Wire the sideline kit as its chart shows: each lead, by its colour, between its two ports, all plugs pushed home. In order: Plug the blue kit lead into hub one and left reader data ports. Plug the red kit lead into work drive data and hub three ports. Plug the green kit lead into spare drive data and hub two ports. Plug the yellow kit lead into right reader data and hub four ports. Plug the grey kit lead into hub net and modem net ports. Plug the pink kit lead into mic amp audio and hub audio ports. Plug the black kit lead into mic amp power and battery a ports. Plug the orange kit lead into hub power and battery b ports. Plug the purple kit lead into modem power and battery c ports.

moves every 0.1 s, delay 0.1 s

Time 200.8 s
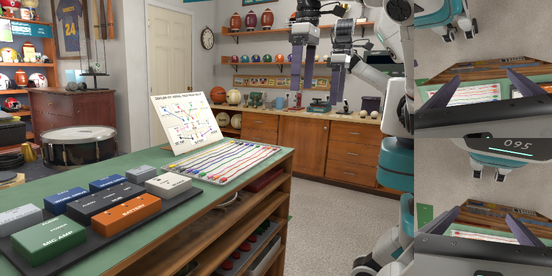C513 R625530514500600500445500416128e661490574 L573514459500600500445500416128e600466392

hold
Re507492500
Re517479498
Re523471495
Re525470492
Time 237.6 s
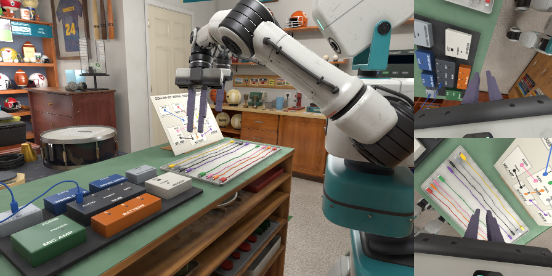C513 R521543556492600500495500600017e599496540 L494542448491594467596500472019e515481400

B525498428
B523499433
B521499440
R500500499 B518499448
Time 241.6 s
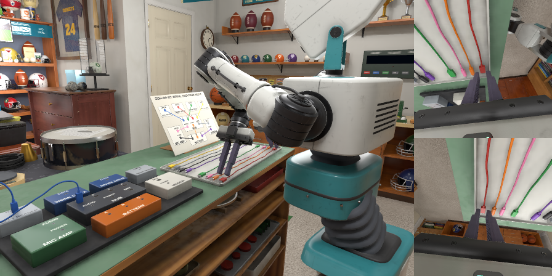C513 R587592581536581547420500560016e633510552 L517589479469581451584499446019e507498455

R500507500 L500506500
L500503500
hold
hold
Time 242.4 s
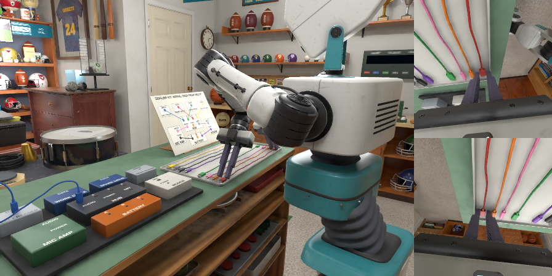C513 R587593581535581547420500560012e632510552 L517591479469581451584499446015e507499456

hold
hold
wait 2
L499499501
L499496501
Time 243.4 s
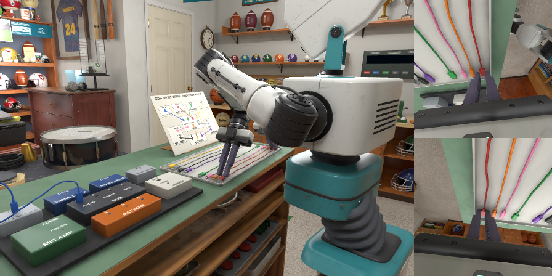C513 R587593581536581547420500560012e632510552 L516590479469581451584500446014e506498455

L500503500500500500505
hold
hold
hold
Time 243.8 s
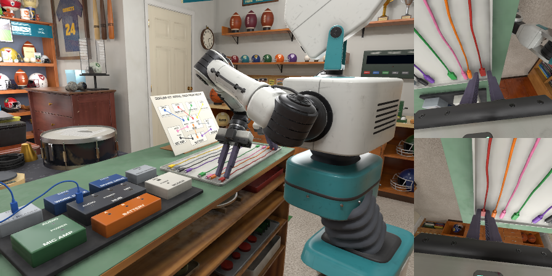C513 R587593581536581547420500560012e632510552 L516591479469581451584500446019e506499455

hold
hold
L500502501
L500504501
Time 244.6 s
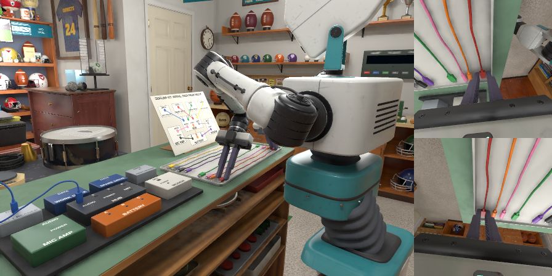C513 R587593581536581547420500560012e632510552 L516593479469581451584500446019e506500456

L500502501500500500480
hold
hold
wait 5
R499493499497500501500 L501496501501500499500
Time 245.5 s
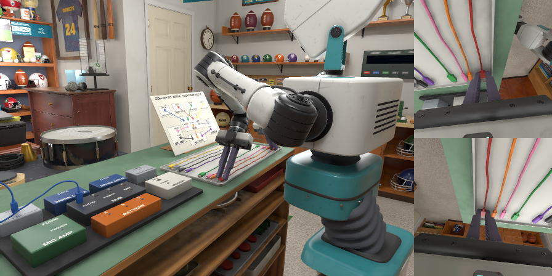C513 R587593581536581547420500560012e632510552 L516593479468581451584500446015e507500456

R499482498496501503500 L502489502502500498500
R499471498495504505500 L502481503504500497500
R499467496493509506500 L502478505505500497500
R499464496491514508500 L504477511506499496500
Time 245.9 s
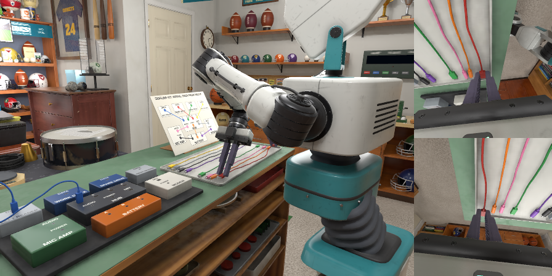C513 R586584580533585540423500563012e637506552 L517587480471584455584500446015e504495452

R500464497490518510500e510486495 L505476515507499495500
R500463497491520511500e510488495 L506474520510499493500e495484486
R500463496492521511500e510492496 L507472523511498492500e495484486
R501466496493521511500e510494497 L508472525512498492500
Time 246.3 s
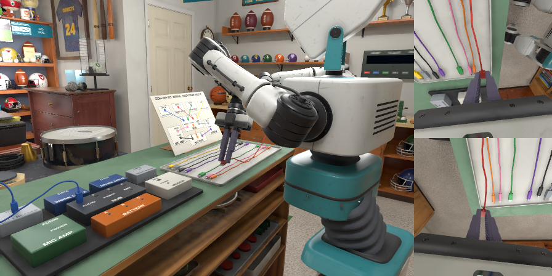C513 R586568578527594519443500582012e642502550 L519576488479591466585500447015e502489447

R500469497495522511500e510493496 L508473526512498492500
R500476497497523509500 L508473526512498492500
R500483497498523507500 L508473526513498493500
R500488498498524506500 L508475527512498493500
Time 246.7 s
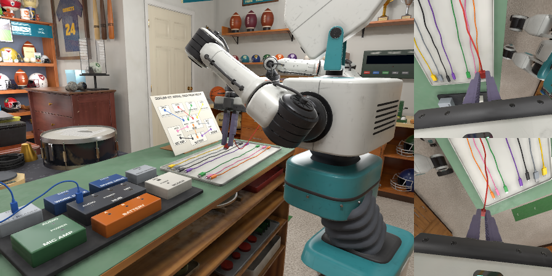C513 R586557577517598506469500595012e645500549 L522566498489597480586499449015e501486443

R500489498499524506500 L509478529511497493500
R501490498500524506500 L510481531511497494500
R500491497501524506500 L511483533511497494500
R500490497501524506500 L511485534510497495500
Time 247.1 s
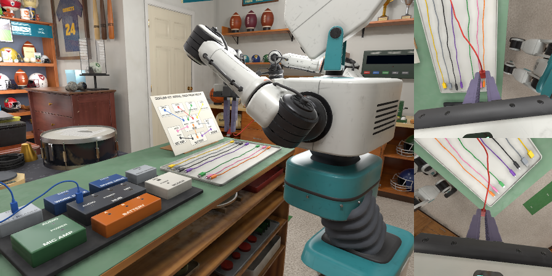C513 R587551576508600499510500600012e650500548 L526555512500600500588500453015e501485442

R500490497502524506500 L511487534510496495500
R500490497502525505500 L511487534510496495500
R500490497502525505500e512496495 L511486535511496495500
R500490497503524505500 L510487535511496495500
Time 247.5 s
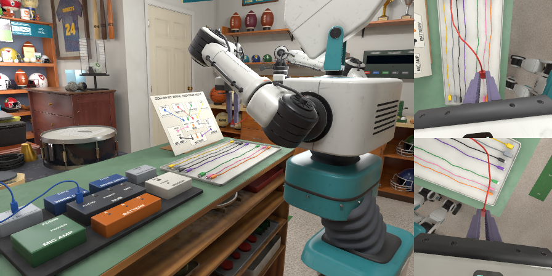C513 R587548574500600500541500591012e654500547 L530549525506599512591499457015e503486445

R500490497504524505500 L510487534510497496500
R500491498503521504500 L510488530509497497500
R501493499502517503500 L508490525508497497500
R500496499502510502500 L504495515
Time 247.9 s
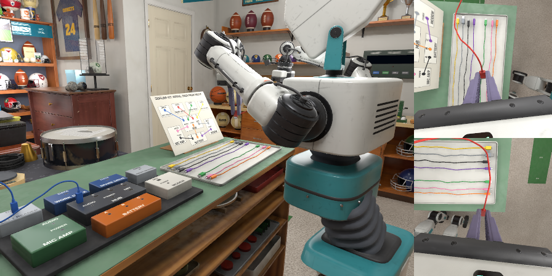C513 R587543573494600506570500571012e659499545 L534544540511596527593500462015e507487449

hold
L500500500
hold
hold
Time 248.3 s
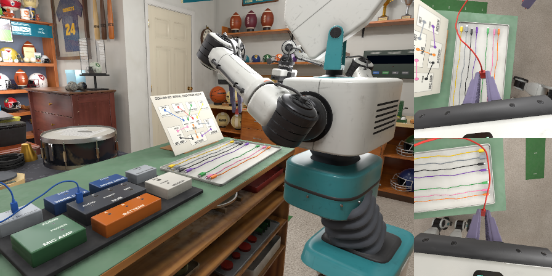C513 R587542573492599508576500565012e660498545 L535542544512594531593500463015e508488451

hold
hold
hold
hold
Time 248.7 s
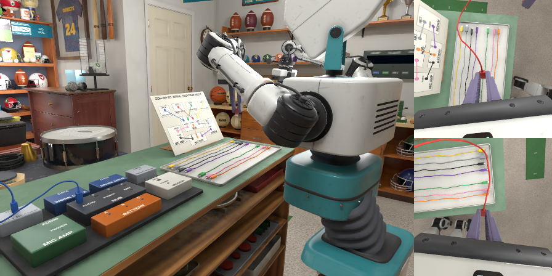C513 R587542573492599508576500565012e660498545 L535542543512594531593500463015e508488450

hold
B500500502
B500500508
B500500516
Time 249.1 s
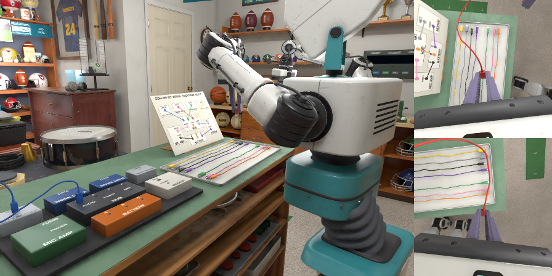C513 R586542573492599508576500565012e659498545 L535542543512594531593500464015e508488450

L499500499 B500500525
R499500500 B500500533
B500500541
L499500500 B500500548
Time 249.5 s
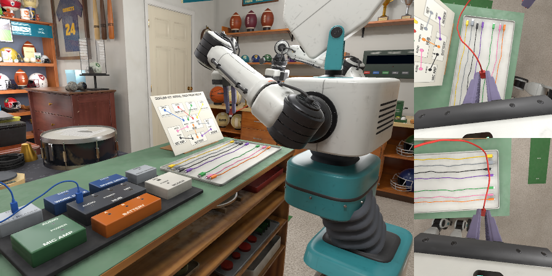C513 R576542572492599508571500570012e651498549 L527542538510594532595500470015e507488444

R499500499 B500500555
L499500499 B500500561
B500500566
B500500571
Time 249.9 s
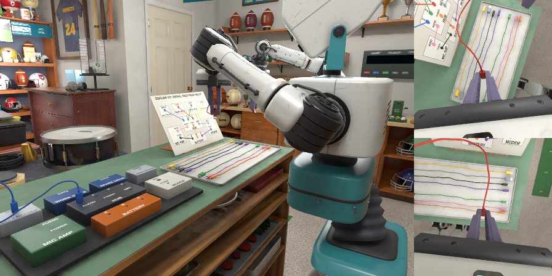C513 R552542566491599506559500581012e630498556 L509542525505594533599500486015e505488428

R499500500 B500500575
B500500578
B500500580
B500500581
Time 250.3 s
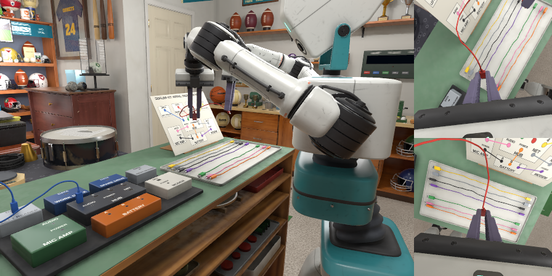C513 R522543552490599504539500592012e600498559 L489542502497594533600500509015e507488407

B500500582
B500500582
B500500581
B500500578
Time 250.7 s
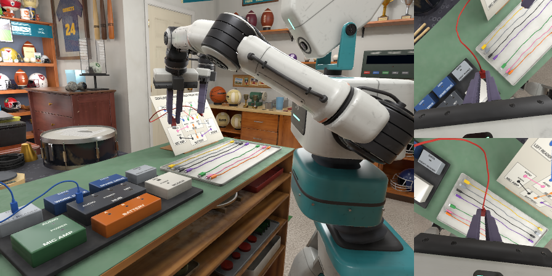C513 R490543526489599501512500599012e559498553 L473542469488594531593500536015e517488380

B500500575
B500500571
B500500566
B500500561
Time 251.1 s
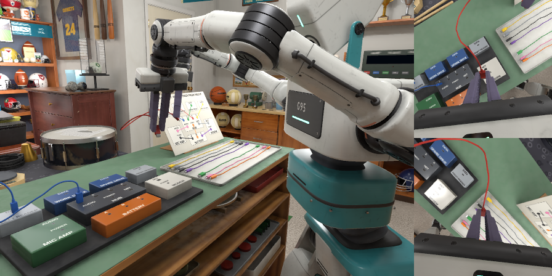C513 R473543502489599499492500600012e538498545 L467542443482594528584500554015e526488366

B500500555
R501500501 B500500548
B500500540
L500500501 B500500532
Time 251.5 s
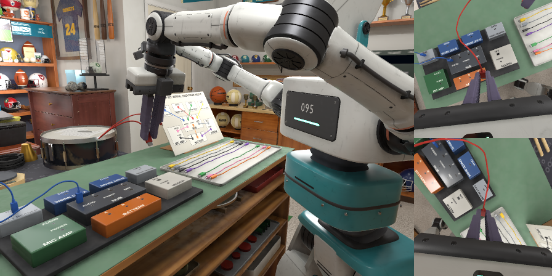C513 R462543480489599497475500597012e519498533 L466542420478594525574500567015e537488355

R500499501 B500500525
B500500517
R500500501 L500500501 B500500508
hold
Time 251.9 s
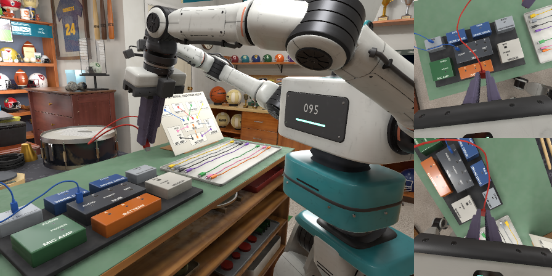C513 R458542469489599496468500595012e511498526 L467542410476594523568500573015e543488351

hold
hold
hold
hold
hold
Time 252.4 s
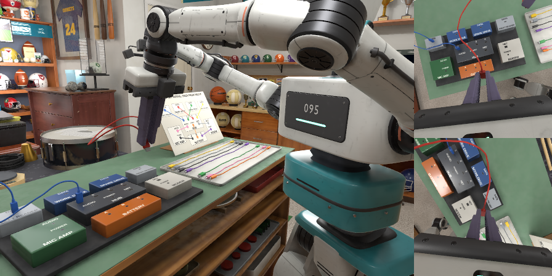C513 R458542469489599496468500595011e511499526 L467542410476594523568500573015e543488351

R501502499499507503500 L489507509504499504500
R502504499499514505500 L477514518508497509500
R502506499499519507500 L469519524511496512500
R503507498499522508500 L464521527512496514500
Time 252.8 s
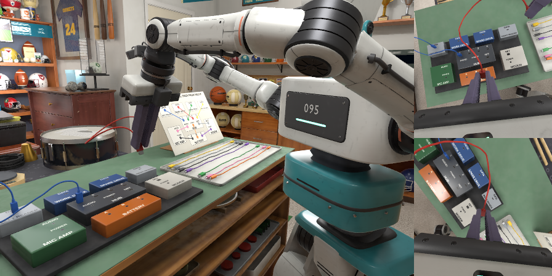C513 R458544468482598497485500599011e513500528 L458548416465589530566500575015e541492350

R503507498500524509500 L463523528513496515500
R503507498500524509500 L464523528513495515500
R503508498501523508500 L468525524512496515500
R503508499502523508500e497491492 L473527520510497513500
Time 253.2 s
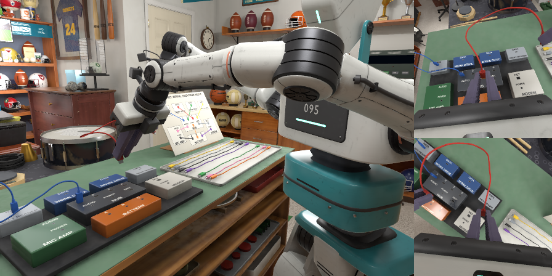C513 R460547467470595504516501599012e513500529 L444556426448575541561500579015e538499351

R503508498503524508500 L481530514508498511500
R503506498504523508500 L488533509507499509500
R503506499504521506500 L494531506505500507500
R503505499503517505500 L496526503504500505500
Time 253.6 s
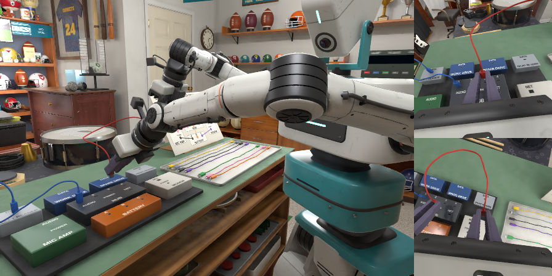C513 R461550467463591521549500587012e511496525 L437570432437561547559500580015e535507353

R502503499502510503500 L498515502
hold
hold
hold
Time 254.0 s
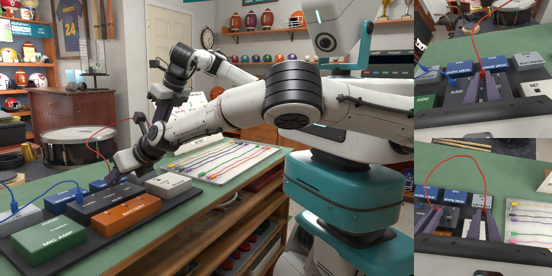C513 R462551466463589527559500580012e509494520 L436575432435558549559500580015e534510354

hold
R500500500
hold
hold
hold
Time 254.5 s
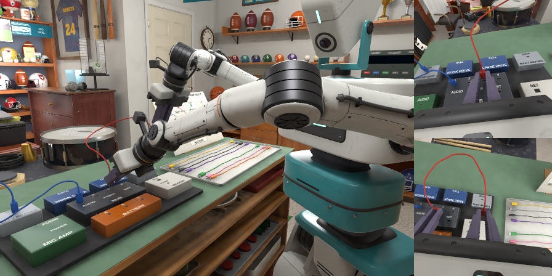C513 R462551467463589527559500581012e509494520 L436575432435558548559500580015e534510354

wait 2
L500501500
L500503500e500497504
L500505500e500498504
L500505501e500503500
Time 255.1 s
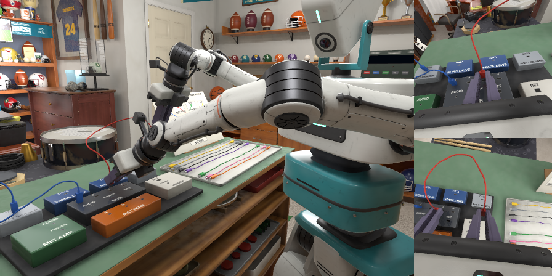C513 R462551466463589527559500581012e509494520 L436576432435558548560500580015e534509355

L500506500e499507498
L500505500e499507497
L500504500e499507497
L500505500e499507498
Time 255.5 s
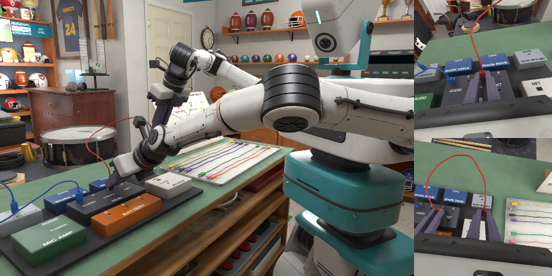C513 R462551466463589527559500581012e509494520 L436578432435558548559500580015e534512354

L500506500e499507498
L500507500e499509497
L500509500e498510499
L500510500
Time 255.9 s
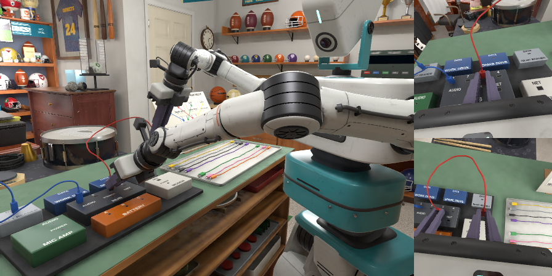C513 R462551466463589527559500581012e509494520 L436579432434557549560500580015e534514353

L500511500
L500513500
L500512500
hold
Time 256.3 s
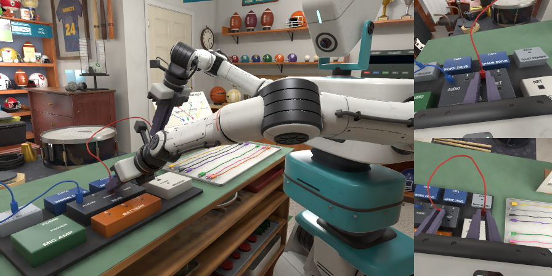C513 R462551466463589527559500581012e509494520 L436580432434557549560500580015e533516353

hold
L500505500
L500501500498500499514
L500500500499500499511
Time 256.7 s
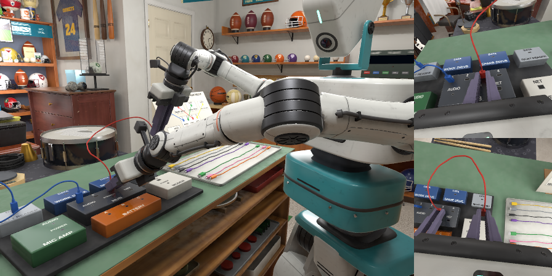C513 R462551467463589527559500581012e509494520 L436580432434557549560500580015e533515353

hold
hold
hold
hold
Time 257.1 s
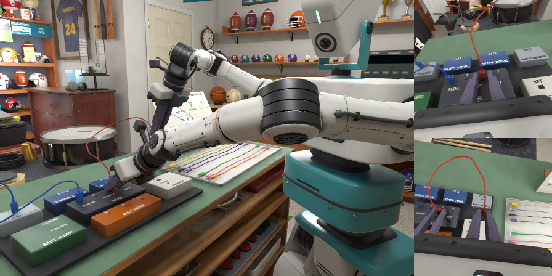C513 R462551467463589527559500581012e509494520 L436580432435558549560500580026e533515353

L501498500
L506491496
L512483490
L516471486
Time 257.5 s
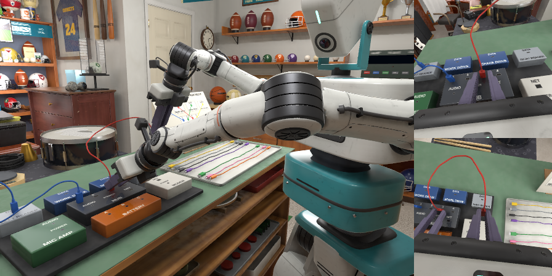C513 R461551467463589527559500581012e509494520 L438578431434558549560500580026e534513352

L518463484499500499500
L520461476496502496500
R498500498 L523465467494504492500
R485502488502500502500 L527474457491506488500
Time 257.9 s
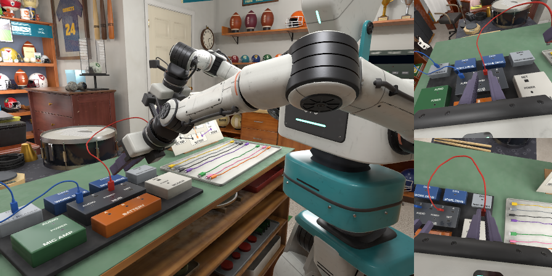C513 R461551466463589527559500581011e508494520 L448561420438564547561501579026e542500338

R470505477504500505500 L531483449488508485500
R458507467505500507500e479491455 L533487445487510484500
R451508462505500508500e478493447 L533487445486510485500
R449507460505500509500 L533486445485509485500
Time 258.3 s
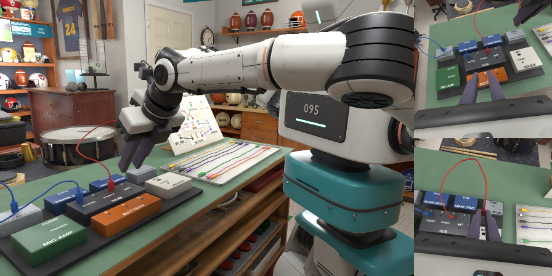C513 R448553455457584533560499580011e502491507 L460555400457580541569501572026e547498328

R448508461505499509500 L532486444485509485500
R448508460506499509500 L532487444484509486500
R449508460506499509500 L532487444484509486500
R451510462505499509500 L532487444483509487500e509485501
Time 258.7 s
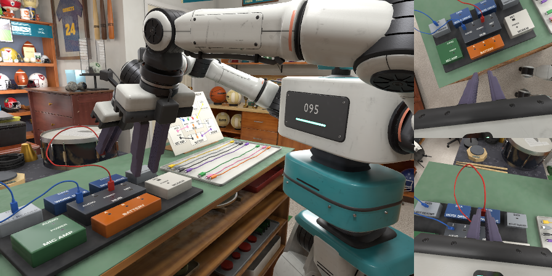C513 R426557438449576540560499580011e495494481 L474549376478594525578501563026e553493323

R455514468505499509500 L532487445483508487500e509485502
R467523479506499510500 L529488451485507489500e508488501
R478531490506499510500 L523490459487506491500e506491500
R487534498505499508500 L514494476492504494500e503495501
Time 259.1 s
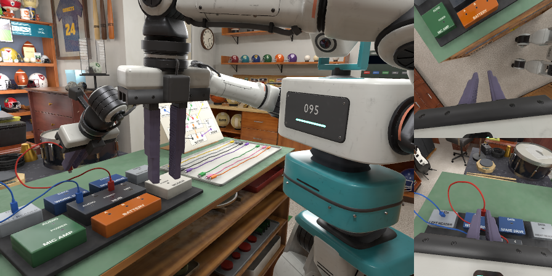C513 R410565426440565546560499580011e493506457 L487543354496600505584501554026e557488322

R492531502504499506500
R497519502
hold
R500500501500500500500
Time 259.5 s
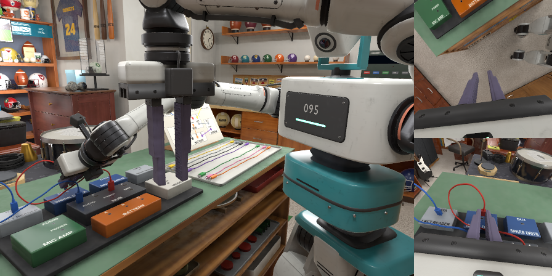C513 R407576426435558548559500580011e493515452 L489542351500600500586500552026e558486323

hold
R500500500
hold
hold
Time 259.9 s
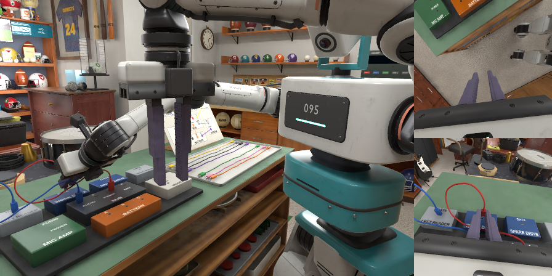C513 R407576426435558548559500580011e493514452 L489542351500600500586500552026e558486323

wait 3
R500501500
R500504500
R499506500
R499506500
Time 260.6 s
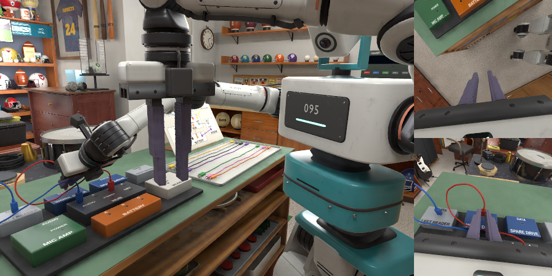C513 R407577426435559548559500580011e493515452 L489542351500600500586500552026e558486323

R500505501
R500506501
R500506501
R500506501
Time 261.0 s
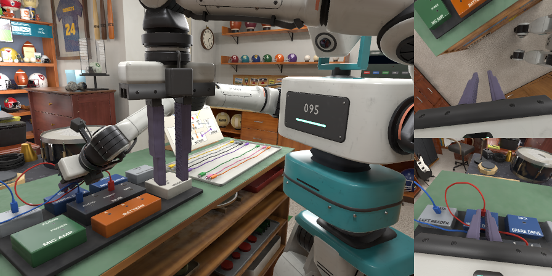C513 R407578426435559548559500580012e493516452 L489542351500600500586500552026e558486323

R500508500
R500510501
R500512501
R500513501
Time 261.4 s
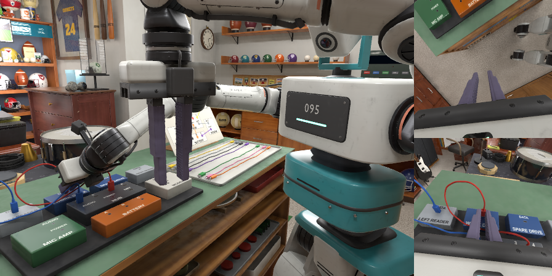C513 R407579426434558548560500580011e493517451 L490542351500600500586500552026e558486323

R500513501
hold
hold
hold
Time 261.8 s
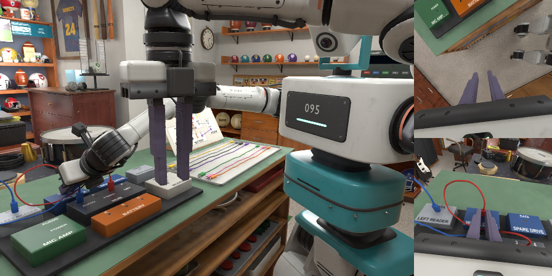C513 R407580426434557549560501580011e493518451 L490542351500600500586500552026e558486323

hold
hold
hold
hold
